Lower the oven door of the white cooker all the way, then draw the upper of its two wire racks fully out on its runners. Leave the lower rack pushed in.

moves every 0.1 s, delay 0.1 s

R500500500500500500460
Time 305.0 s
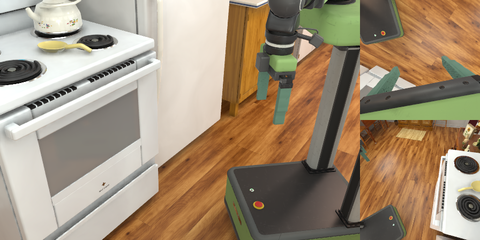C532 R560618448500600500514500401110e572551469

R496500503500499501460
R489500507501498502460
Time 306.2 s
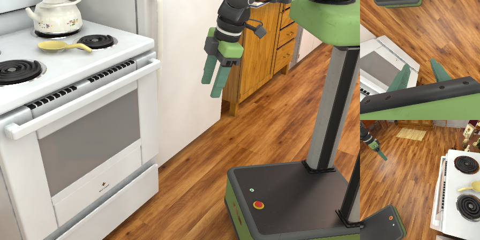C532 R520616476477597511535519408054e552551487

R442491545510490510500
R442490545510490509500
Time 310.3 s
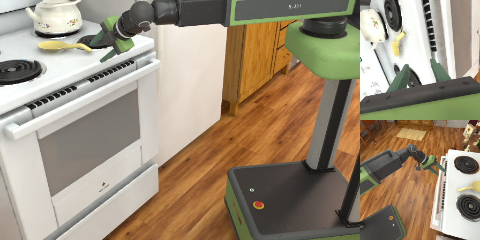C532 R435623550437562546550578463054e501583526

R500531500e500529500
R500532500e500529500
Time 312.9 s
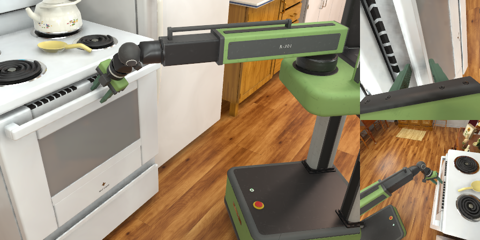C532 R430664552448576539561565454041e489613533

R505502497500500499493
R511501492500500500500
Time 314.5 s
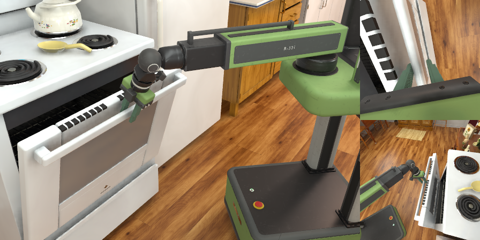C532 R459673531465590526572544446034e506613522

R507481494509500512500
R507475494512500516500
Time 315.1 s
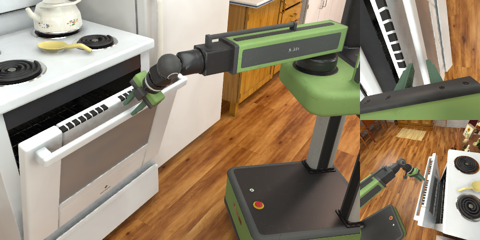C532 R462661529444572542557570457033e521613512

R477465518512500516500
R466470526510500513500
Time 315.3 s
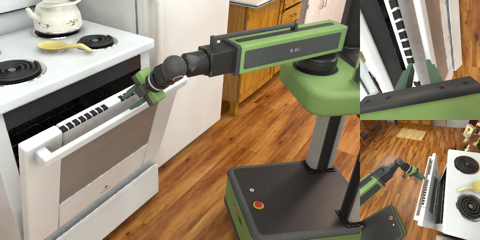C532 R459655531438563546551577462032e522613511

R460478530507500509500
R458488532504500505493
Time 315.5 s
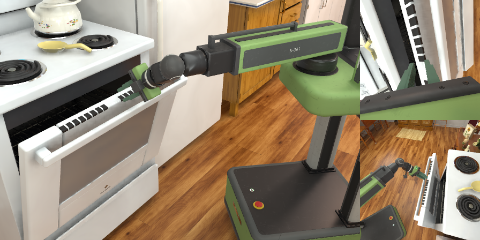C532 R452651536434557549546582466026e519613514

R460497530501500501500
R467508525497500497493
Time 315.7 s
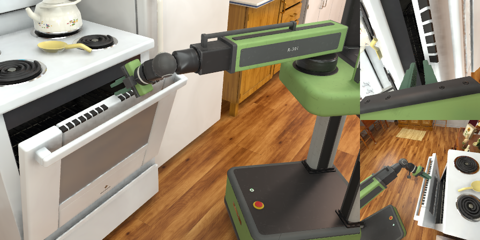C532 R445650541434556550545583467019e513613517

R476516518495500493500
R485521511493500491496
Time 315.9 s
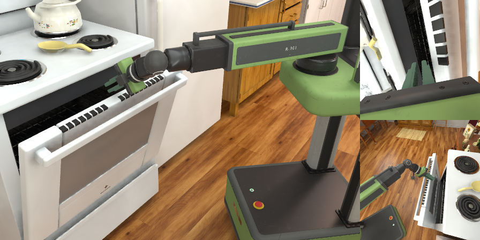C532 R441652544435559549547581465012e507613521

R493521506493500491500
R503517498494500493497
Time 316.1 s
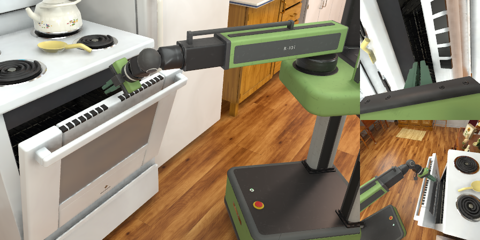C532 R439656546439564546551577461006e503613523

R511512492496500494500
R518509487497500496500
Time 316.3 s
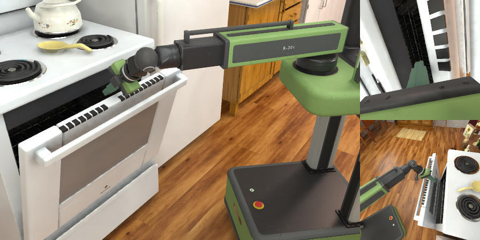C532 R440658545441568544554574459000e503613524

R521507484497500496500
R526509480497500496500
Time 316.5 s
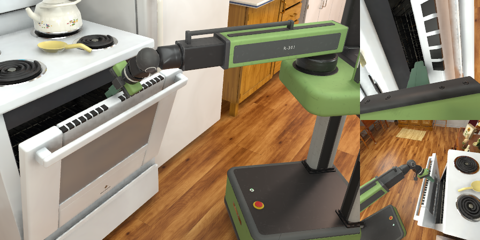C532 R443659543442569543556572458000e505613522

R531510477496500495500
R537512473495500494500
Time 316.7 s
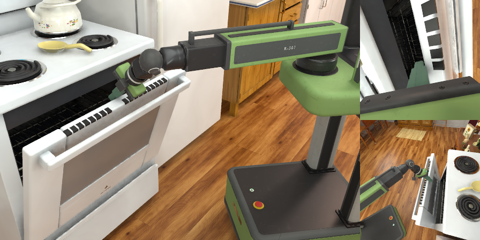C532 R447661539444572542557570457000e508613520

R541515469494500492500
R543518467493500490500
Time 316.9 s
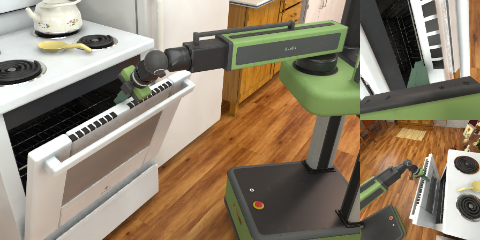C532 R453663535447575540560566455000e512613518

R543521467491500488500
R541523468490500486500
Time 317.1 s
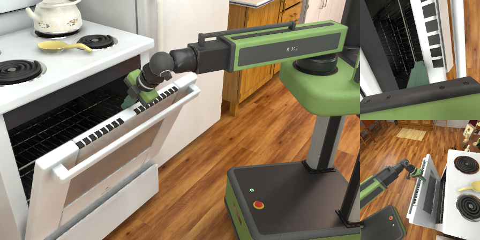C532 R460666530452579537564561452000e515613516

R538524470488500485500
R534523474487500484500
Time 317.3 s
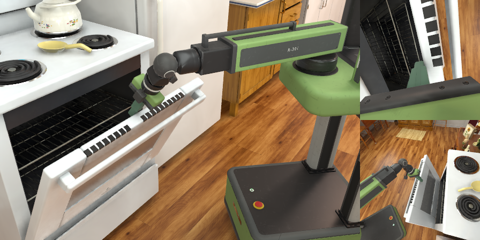C532 R467670525458585531568552449000e517613515

R529522478487500483500
R523520482487500482500
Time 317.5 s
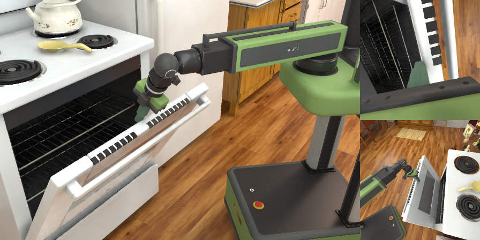C532 R472674521467591525573541445000e517613515

R517517487487500482500
R511512491489500485500
